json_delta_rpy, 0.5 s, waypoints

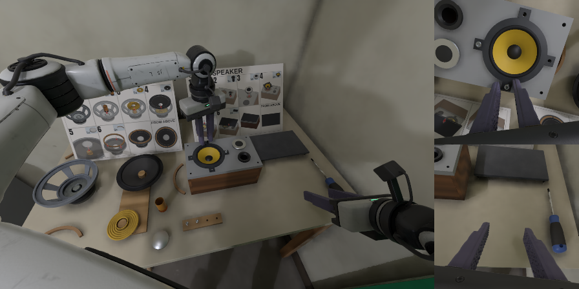R 444 -175 113, 58 26 -77, 41 -91 0, 60. L 536 195 129, 0 0 -100, -78 63 0, 23. Base. Head 18 46. Camera 147 25 539, 66 22 -72, 31 -95 0

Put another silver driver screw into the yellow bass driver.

{"right": {"position": {"x": 0.0, "y": 0.1, "z": 0.2}}, "left": {"position": {"x": -0.4, "y": 0.2, "z": 10.9}, "rotation": {"roll": -0.2, "pitch": 0.0, "yaw": 0.2}, "grip": 0.17}, "base": {"forward": 0.0, "left": -0.1, "turn_left": 0.0}, "head": {"pan": -0.1, "tilt": 0.0}}
